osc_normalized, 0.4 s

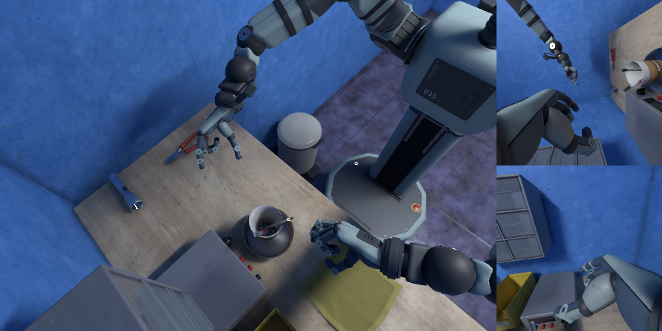R 674 -255 324, 41 72 -56, 89 -46 6, 49, tips 13 -2 104, 12 81 105, 6 37 62, -8 34 55. L 674 26 317, 71 -36 -61, 22 93 -29, 21, tips 13 -16 91, 13 -63 92, 6 -37 62, -8 -34 55. Camera 810 54 896, -26 -39 -88, -72 69 -9

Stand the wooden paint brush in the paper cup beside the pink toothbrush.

[0.000, 0.011, -0.004, 0.000, 0.000, 0.000, -0.21, 0.000, 0.000, 0.000, 0.000, 0.000, 0.000, 0.000, 0.000, 0.000, 0.000, 0.000, 0.000, 0.000, 0.000, 0.000, 0.000, 0.000, 0.000, 0.46, 0.000, 0.000, 0.000, 0.000, 0.000, 0.000, 0.000, 0.000, 0.000, 0.000, 0.000, 0.000]
